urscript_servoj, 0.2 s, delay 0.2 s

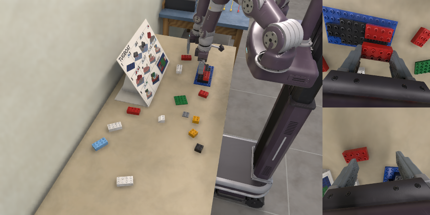R joints 18 56 33 83 0 9 -123, 406 -304 61, -1 0 -100, -97 -25 1, 86. L joints -47 67 8 90 -1 16 48, 343 -111 85, -1 1 -100, -1 100 1, 62. Torso joints 828. Base. Camera 262 1092 954, 17 -68 -71, -96 -26 2
servoj([0.3198, 0.9796, 0.5683, 1.4498, 0.0083, 0.1502, -2.1550]) # right
rq_move(22) # right
servoj([-0.8172, 1.1692, 0.1388, 1.5683, -0.0098, 0.2764, 0.8381]) # left
rq_move(86) # left
set_torso([0.828])
set_base([0.000, 0.000, 0.0000])

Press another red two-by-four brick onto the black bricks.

servoj([-0.8179, 1.1834, 0.1437, 1.5584, -0.0123, 0.2577, 0.8503]) # left
rq_move(116) # left
set_base([0.000, 0.000, -0.0002])
